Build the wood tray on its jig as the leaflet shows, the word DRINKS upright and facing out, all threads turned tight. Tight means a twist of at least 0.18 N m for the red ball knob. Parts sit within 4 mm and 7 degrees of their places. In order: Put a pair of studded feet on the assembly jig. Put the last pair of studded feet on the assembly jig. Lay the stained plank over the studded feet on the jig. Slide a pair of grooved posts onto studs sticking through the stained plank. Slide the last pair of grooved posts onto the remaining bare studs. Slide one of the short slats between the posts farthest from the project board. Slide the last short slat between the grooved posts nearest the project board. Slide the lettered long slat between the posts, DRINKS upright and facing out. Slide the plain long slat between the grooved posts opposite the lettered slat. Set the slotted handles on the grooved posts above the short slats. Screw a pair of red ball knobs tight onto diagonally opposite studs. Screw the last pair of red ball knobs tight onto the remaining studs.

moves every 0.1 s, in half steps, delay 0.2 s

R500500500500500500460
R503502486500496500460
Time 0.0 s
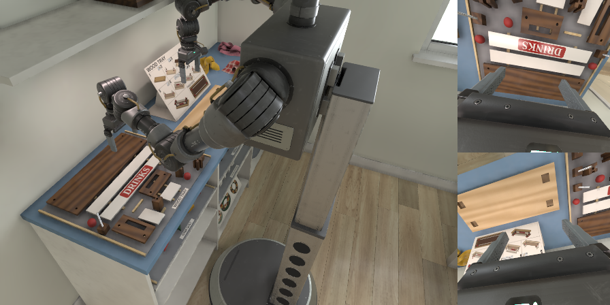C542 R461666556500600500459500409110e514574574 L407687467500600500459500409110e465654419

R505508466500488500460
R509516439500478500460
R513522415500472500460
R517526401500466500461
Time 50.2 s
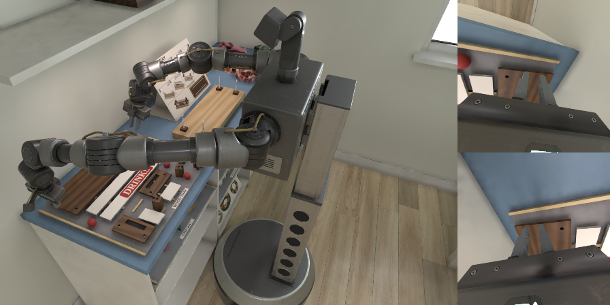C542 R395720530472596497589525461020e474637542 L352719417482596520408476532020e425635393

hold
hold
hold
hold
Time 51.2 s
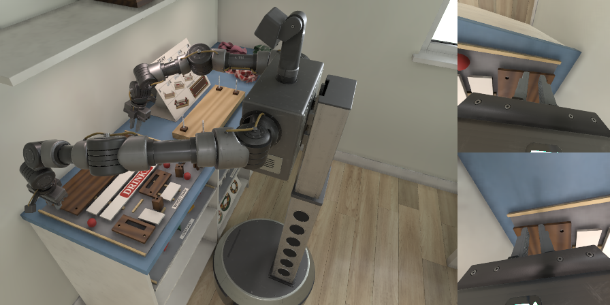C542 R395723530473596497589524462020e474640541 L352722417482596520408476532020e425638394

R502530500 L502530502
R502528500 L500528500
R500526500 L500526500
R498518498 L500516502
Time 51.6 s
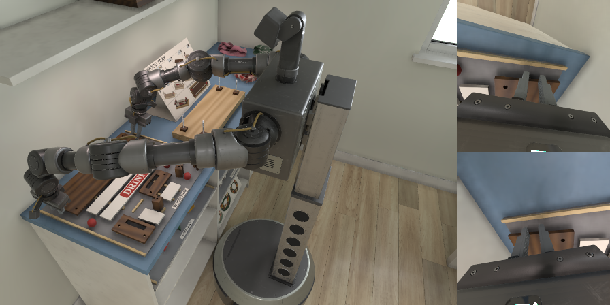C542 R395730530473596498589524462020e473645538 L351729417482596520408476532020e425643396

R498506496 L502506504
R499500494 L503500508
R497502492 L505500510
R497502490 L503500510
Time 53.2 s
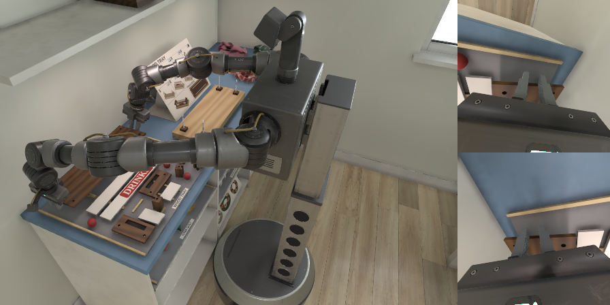C542 R395721529474596500589524462020e473639539 L352721418481596519408476532020e426636393

R577454495 L584456523e529460418
R585464493 L592466524
R589470494 L596472524
R589472494 L596474524
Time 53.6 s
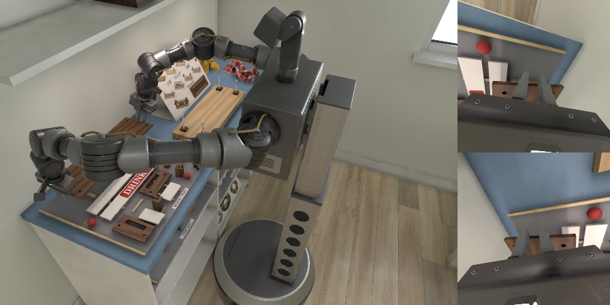C542 R406710531473596500589525462020e478626556 L363710419481596518408476532020e430625379

R589474494 L596474524
R589472494e539474562 L596474524
R587472494494500501500e537472553 L596474524
R589472494e538474549 L596474524
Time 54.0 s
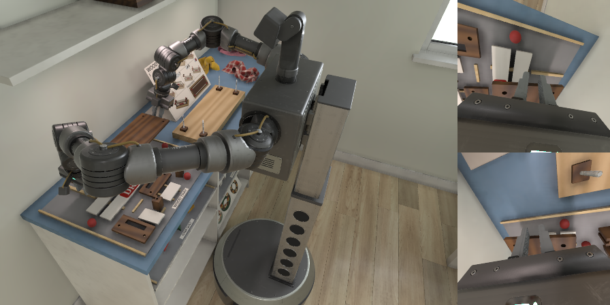C542 R425705533473596500589525462020e485621573 L382705421481596518408476532020e436622366

R587474494e536478543 L594476524
R581476493e535480539 L588476524
R563478491 L572480520
R545482490 L555484519
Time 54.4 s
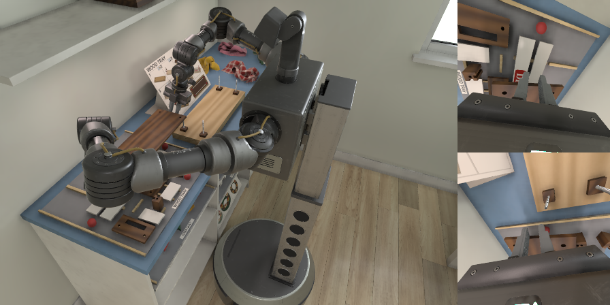C542 R444701535473596500589525461020e493615583 L401700424481596518408476532020e441620358

R521490488 L531492517
hold
L505498514506502499500
hold
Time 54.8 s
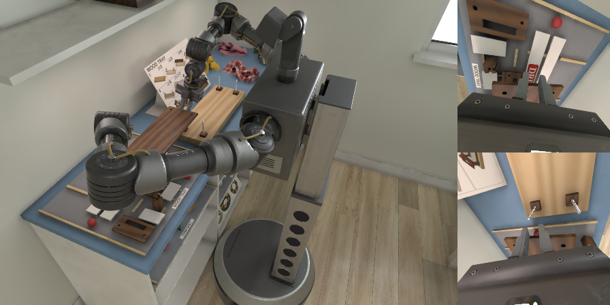C542 R455698536474596500589524461020e497612588 L412698425481596518408476532020e443619356

hold
hold
B500500498
B500500495
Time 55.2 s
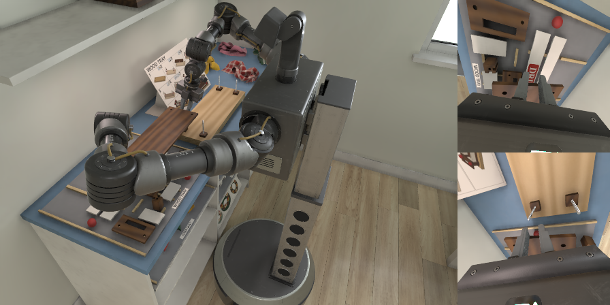C542 R455698536474597500589524461020e497612588 L412698425481596518408476532020e443619356

B500500492
B500500489
B500500487
B500500485
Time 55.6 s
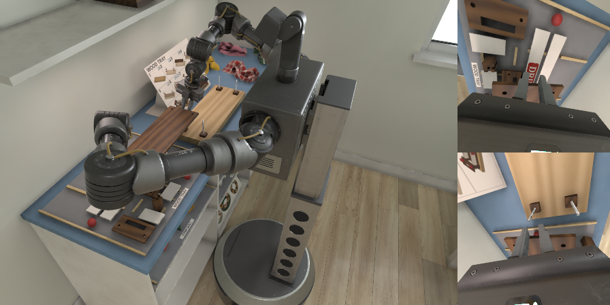C542 R455698537474597500589524461020e499612588 L411698426481596519409476533020e442619357

B500500484
B500500484
B500500484
B500500484
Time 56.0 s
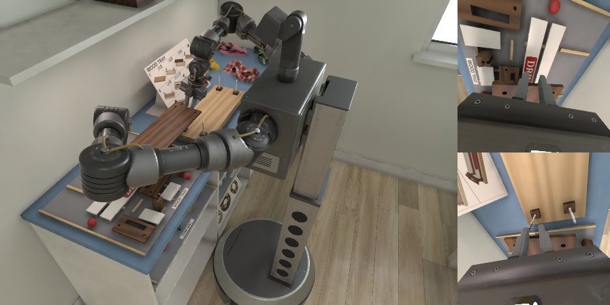C542 R459698541474597501587524457020e504612591 L410698433482596519410476537020e437619362

B500500484
B500500485
B500500487
B500500489
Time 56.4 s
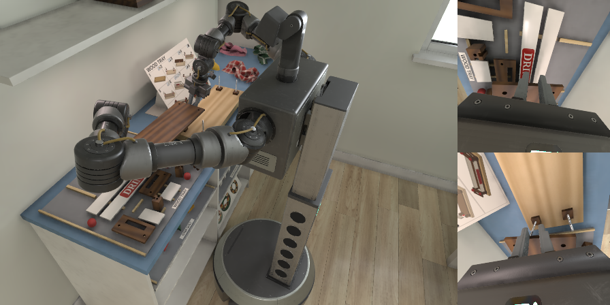C542 R463698546474597503585524452020e511612593 L408698440483596520412476541020e432619368

B500500491
B500500494
hold
L507496513
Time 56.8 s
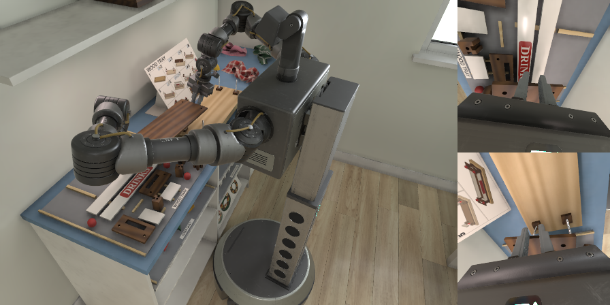C542 R466698550474597503583524450020e515612595 L408698446484596521414476545020e429619373

hold
hold
R502496502496498504500 L516496527
R510496521 L528496545
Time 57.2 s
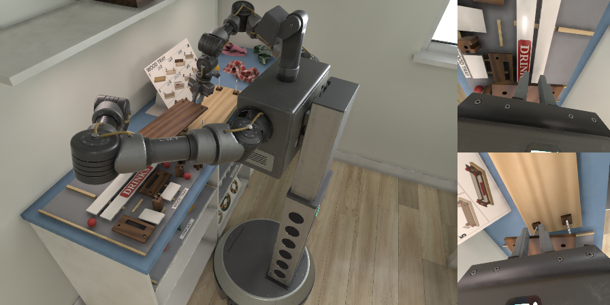C542 R466698550474597504583524449020e516612595 L408698446484596521414476545020e429619374

R520496544496496504500 L540496566504500498500
R525498560494496503500 L551496581504498498500
R530498569494496503500 L556498589504498498500
R530498571496496504500 L556498591504498498500e478478590
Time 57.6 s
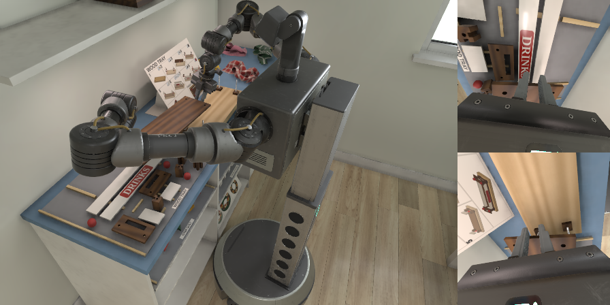C542 R469698556474597504583524450020e521613600 L411698452484596521414476544020e427617379

R530496571496496504500 L556498591506498497500e484478595
R530496571496496504500 L558498589506498497500
R532496571498496504500e581508535 L558498589
R532496571498496504500e578508529 L558498591504498498500
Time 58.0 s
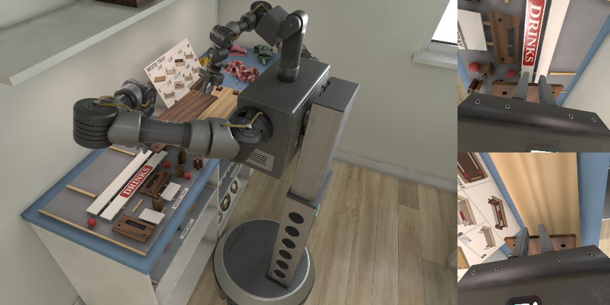C542 R476698573474597502585524452020e537616611 L421698468483596520412476542020e422613397

R530496573496496504500e576512525 L558498591
R530498573496494502500e574514523 L560498592506498497500
R532498573e571514518 L560496592506498497500
R530496569498496504500e567514514 L558496591506498499500
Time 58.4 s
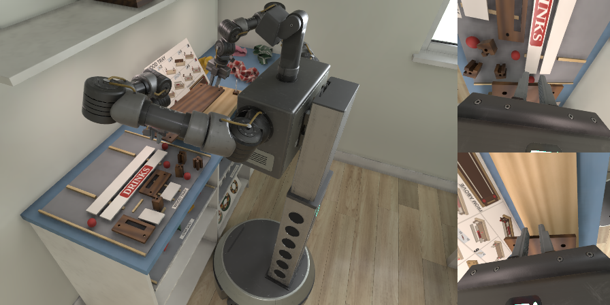C542 R484698590474597501586524454020e554618617 L431699483482596519412476540020e421610418

R530496571498496504500e565514512 L558498591506498499500
R530496571496494504500e556512507 L558498591506498497500
R532496571 L558498591506498497500
R530498569498496504500 L558498589506498497500
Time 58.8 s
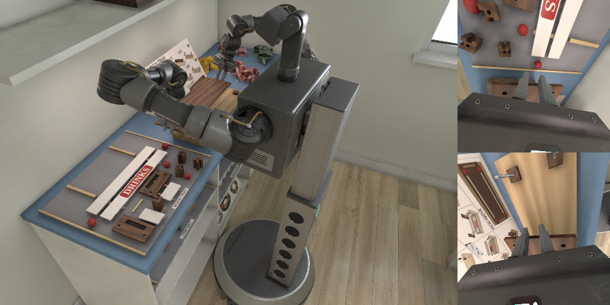C542 R492699609474597500587523457020e567621621 L443699501481596519410475537020e425609439

R530498571498496504500 L558498589506498497500
R530498569498494502500 L558498589506498497500
R527500563 L553502583506498499500
R520506550498496504500 L546506572506498499500e541506564
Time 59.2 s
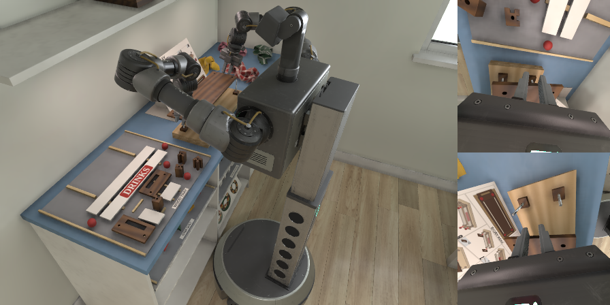C542 R500699627474597499588524459020e577624622 L453699517482596519410476535021e432609457

R512516527 L532516551
R501522506 L519522532
R495514493 L512516519
hold
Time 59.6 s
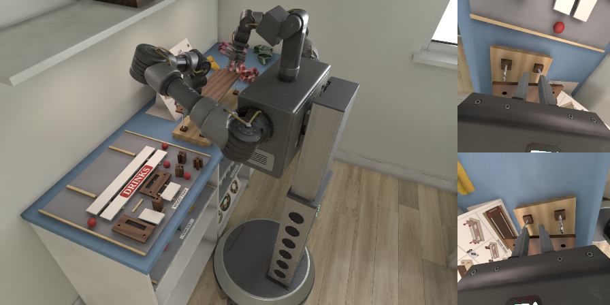C542 R505701637474596499589524460020e581626622 L459701527481596518409476534021e439611470

hold
hold
L509496513
R491496487496498502500
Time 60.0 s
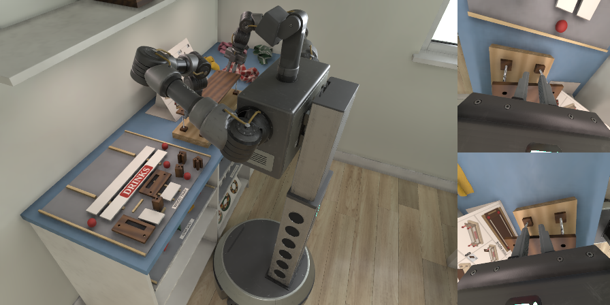C542 R505703638474597500589524460020e581627622 L460704528481596519409475534021e440613471

hold
hold
hold
R493508483495498506500 L509506511506500501500
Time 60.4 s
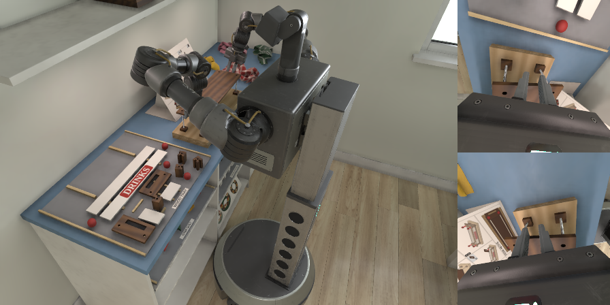C542 R505703638474597500589524460020e581627622 L460704528481596519409476534021e440613471

R494518481497496508500 L511514509506500503500
R493522483 L511516509
R493516485 L511514511
R491514485496498504500e500498500 L509514511506500499500
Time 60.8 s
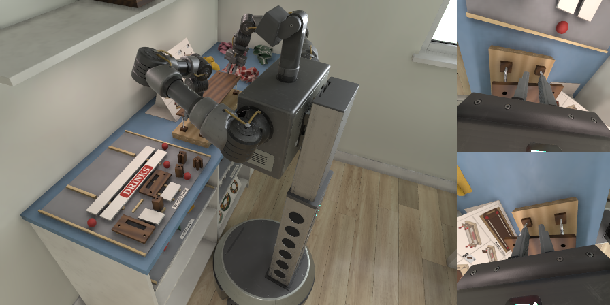C542 R505706638472596500588526461020e582628622 L460706528479596519410474534021e440614472

R491512485 L507514513
hold
R493500487
hold
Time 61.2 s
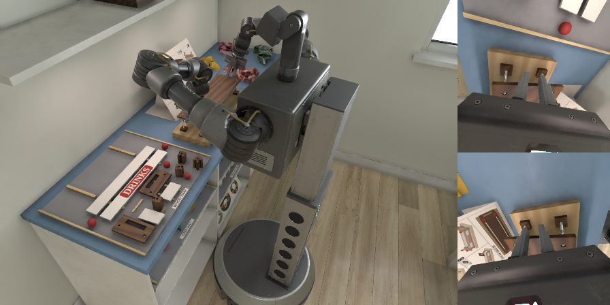C542 R505710638472596500588526461020e582629622 L460709527479596519410473533021e440616473

hold
hold
R491510485 L507512513
R491524485 L507526513
R493536487 L509538513
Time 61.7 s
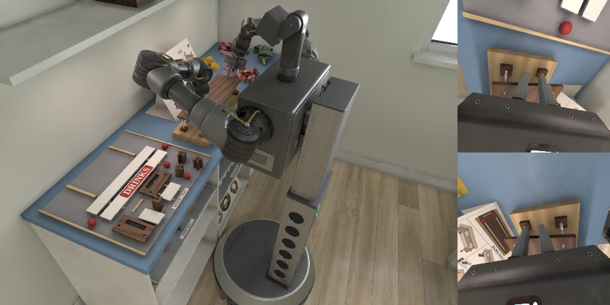C542 R505710638472596500588526461020e582629622 L460709528479596519410473533021e440616473

R491540487 L507538513
R493540485 L507540513
R491536485 L507538513
R493530485 L509532511
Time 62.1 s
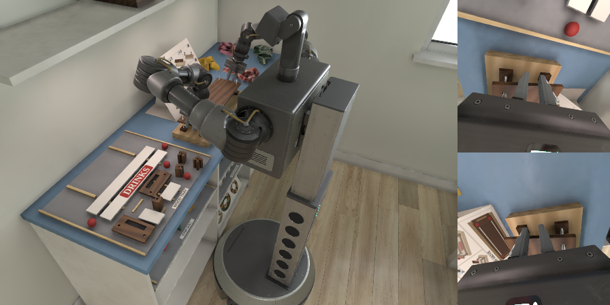C542 R505717638472596500588526461020e581632622 L460717528479596519410473533020e439622475

R493524485 L509524511
R491518487 L507518513e502512504
R491514487 L507512513
L507506513
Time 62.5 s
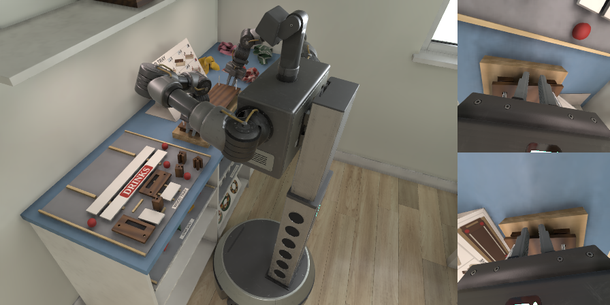C542 R505724638472596500588526461020e580635623 L460724527479596519410473533021e439628476

hold
hold
R498500500 L504500502
R503496510 L501496492
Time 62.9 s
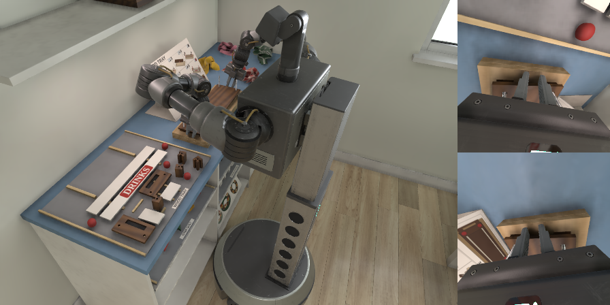C542 R505726638472596500588526461020e579636623 L460726527479596519410473533020e439629476

R505478514 L495484486
R505458512 L493470485
R503440508 L495456490
R504432504 L497448492
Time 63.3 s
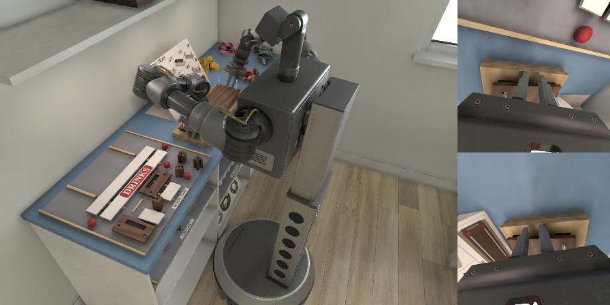C542 R505724640471596498588526461020e580635623 L460724526479596521409473533020e438628474

R502416502 L499452494
R500408500e507456495 L498460498
R498420498e500464496 L500476500
R498440498e498476498
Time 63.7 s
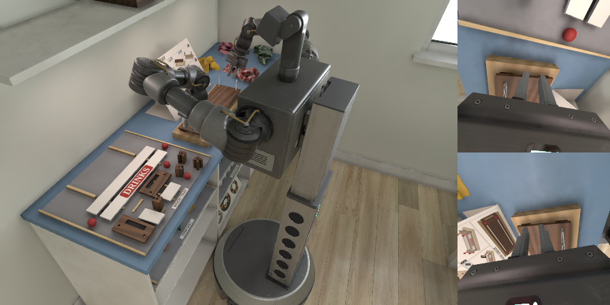C542 R506708641470595498588527461020e583630622 L459714524480596521409473533020e437621471

R500468500e500484498
R500490502e500490498
Re498500500
hold
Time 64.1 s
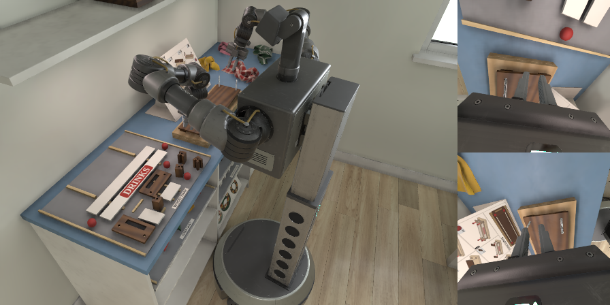C542 R506698641470596498588527461020e584624621 L459712524480596521409473533020e437619470

hold
hold
B500500505
B500500519
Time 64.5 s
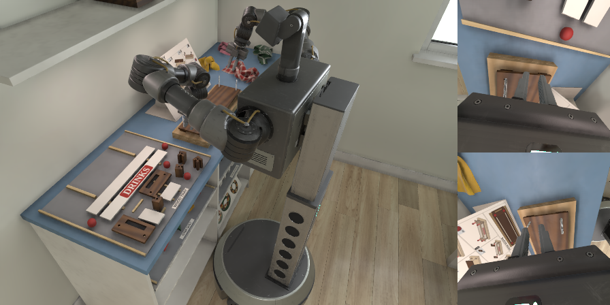C542 R506698641471596498588526461020e583624621 L459712524480596521409473533020e437619470

R498498498 B500500536
R494498495 L496500496 B500500546
B500500543
B500500530
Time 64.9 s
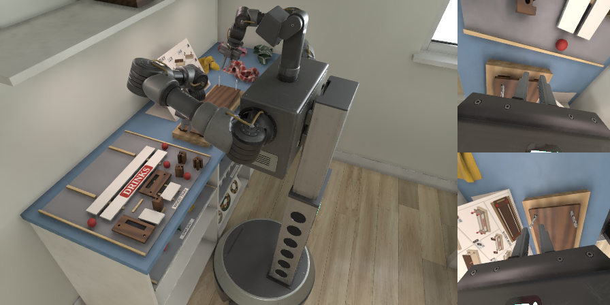C542 R497698638470595496590527466020e575624622 L457712519478596520408473528020e437619464

hold
R508500505 L506498505
hold
hold
